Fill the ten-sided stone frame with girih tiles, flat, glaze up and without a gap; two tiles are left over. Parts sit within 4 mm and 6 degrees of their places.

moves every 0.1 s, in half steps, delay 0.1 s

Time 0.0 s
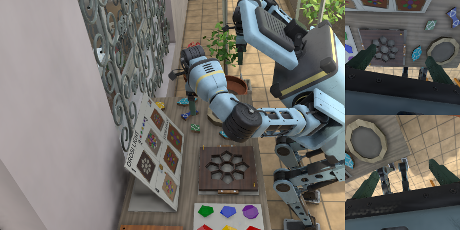C540 R561711598500600500530500595110e598676663 L500703508500600501530499595110e533673442

hold
B500499502
B499496508
B498492517
B497487526
B496483534
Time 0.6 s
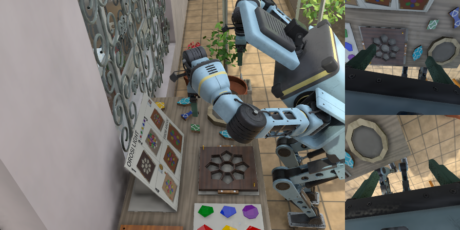C540 R559711597500600500525500597110e593676664 L503703504500600501525499597110e539673440

B495479542
B494476549
B494473555
B494470561
B494467566
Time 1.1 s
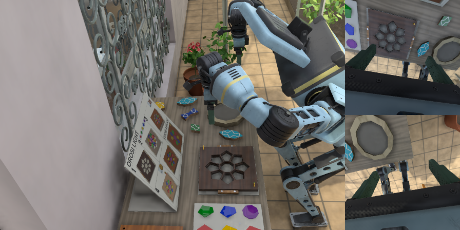C540 R555711593500600500509500600110e579676665 L515703491499600501509499600110e558673435

B493465570
B493464573
B493463575
B492462577
B492462577
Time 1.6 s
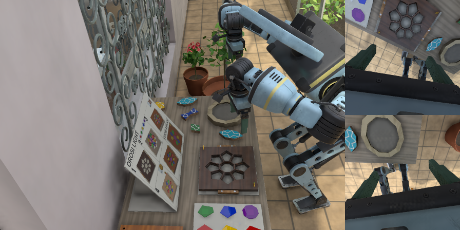C540 R549711585500600500481500598110e554676661 L539703476499600501481499598110e594673433

B493462577
B493463576
B493464573
B493466569
B493468565
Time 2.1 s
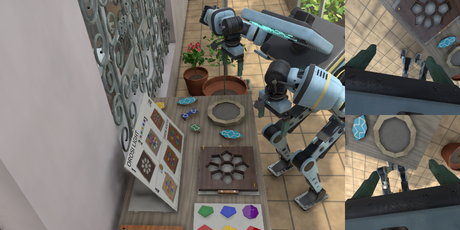C540 R546711574500600500452500588110e524676646 L569703468499600500452499588110e639673445

B494470560
B495473554
B495477548
B495481540
B496484533
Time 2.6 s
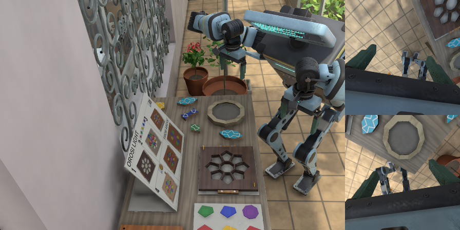C540 R545711566500600500435500576110e510676633 L589703467499600500435499576110e663673459

B497488525
B498492517
B499496507
hold
hold
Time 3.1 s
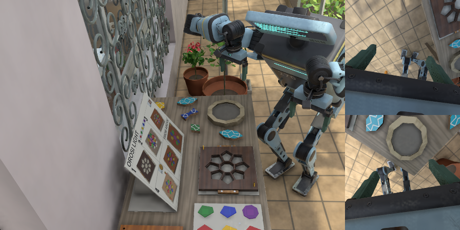C540 R545711565500600500431500573110e507676629 L595703468499600500431499573110e668673464

hold
hold
R481518512500506500461
R460536524500512500500
R441550536500518500500
R430554541500520500500
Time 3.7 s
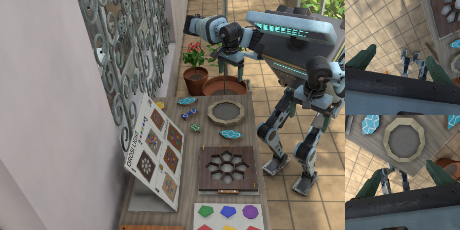C540 R541715567500600500435500576092e505680633 L595703468499600500431499573110e668673464

R424554546500520500500
R422554548500522500500
R422554546502522502500e507534574
R424552546502522502500
R424550546500522502500
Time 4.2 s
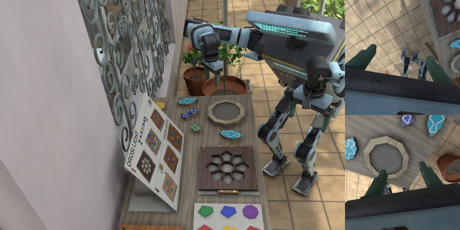C540 R521730579500600500451500587071e505692653 L595703468499600500431499573110e668673464

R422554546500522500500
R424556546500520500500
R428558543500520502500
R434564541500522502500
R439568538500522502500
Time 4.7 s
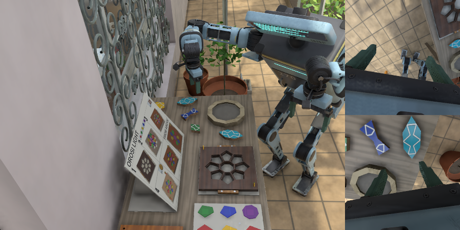C540 R500745591500600500470500595071e509701668 L595703468499600500431499573110e668673464

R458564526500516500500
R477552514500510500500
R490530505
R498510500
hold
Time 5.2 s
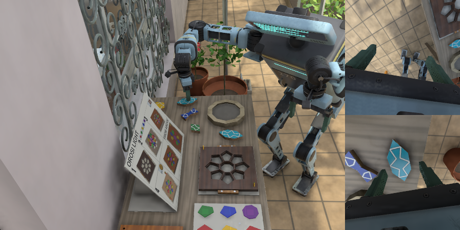C540 R490760597500600500482500598071e511706672 L595703468499600500431499573110e668673464

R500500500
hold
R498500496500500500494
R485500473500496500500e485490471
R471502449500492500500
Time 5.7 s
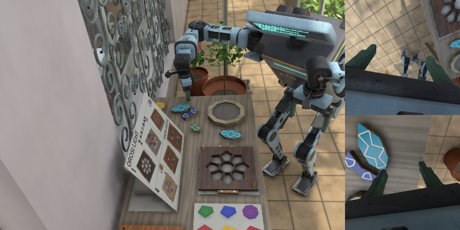C540 R489760596500600500482500598065e510705670 L595703468499600500431499573110e668673464

R464514435500488502500
R466528437500488502500
R478534460500492500500
R493532487
R500520500
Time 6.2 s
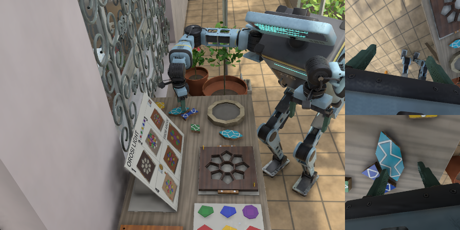C540 R482765582500600500474500596065e505706657 L595703467499600500431499573110e668673464

hold
hold
hold
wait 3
R498508502
R489492493
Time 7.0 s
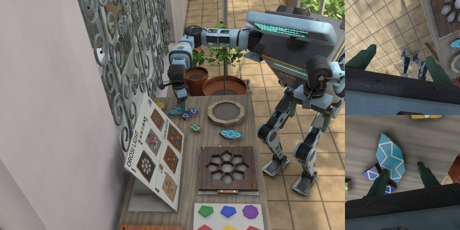C540 R482765582500600499473501596064e505706657 L595703468499600500431499573110e668673464

R478478480504504502500
R471486469
R468508465500504500500
R478522478
R491522493e499500492
